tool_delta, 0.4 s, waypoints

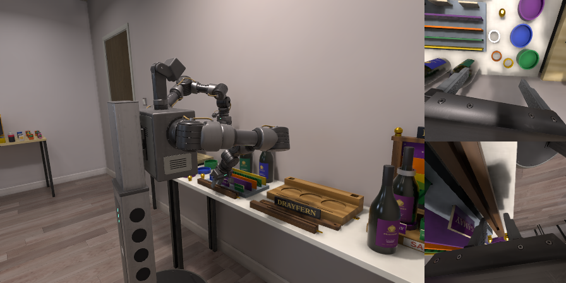R 3 507 1354, -36 82 44, -78 0 -63, 36. L 69 281 1657, 0 100 0, -49 0 87, 110. Base. Camera 542, -1 19 98, 100 4 0

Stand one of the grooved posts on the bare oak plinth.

R511497515500500500500 L500500500500500500500 B500500500
